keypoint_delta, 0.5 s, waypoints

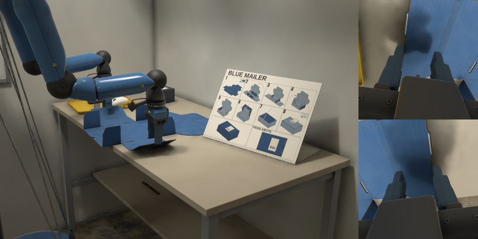R -90 518 1463, -4 99 10, 48 10 -87, 43. L -344 518 1920, 5 100 -8, 48 -10 -87, 43. Base. Camera 574, 0 29 96, 100 0 0

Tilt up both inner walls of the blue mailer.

R464475563497497503493501512 L534476437500496494506500486 B500500500
